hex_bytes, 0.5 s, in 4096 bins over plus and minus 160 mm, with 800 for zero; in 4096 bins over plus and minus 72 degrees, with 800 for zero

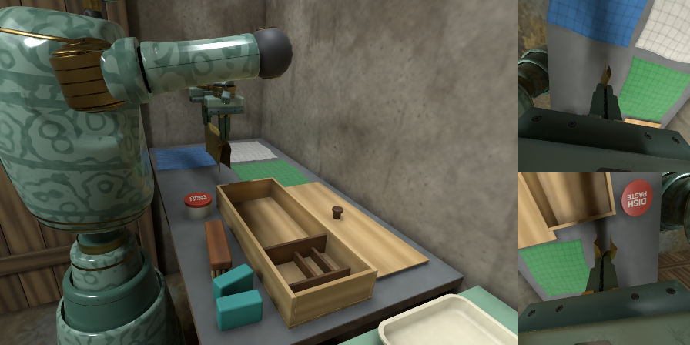R -97 256 879, -1 100 0, -92 0 -39, 3. L -180 257 1069, 0 100 -1, 92 0 40, 3. Base. Camera 1263, 1 39 92, 100 -3 0

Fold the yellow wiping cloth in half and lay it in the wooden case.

7FB7FA804800800800F3C800800800800800800F36800800800
